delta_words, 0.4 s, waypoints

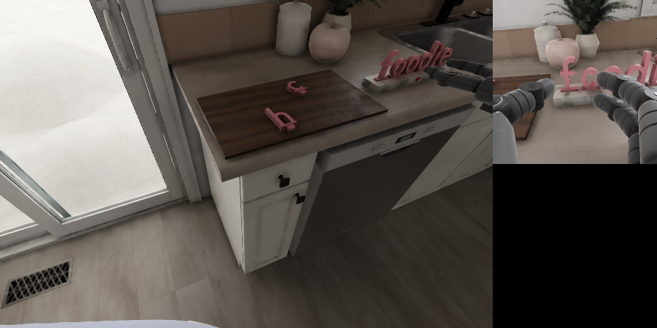R 510 286 594, -37 11 92, 92 13 36, 50, tips 0 -37 177, 15 35 179, -15 35 178. Base. Head 22 47. Camera 402, 0 73 68, 100 1 0

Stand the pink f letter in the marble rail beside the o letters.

done
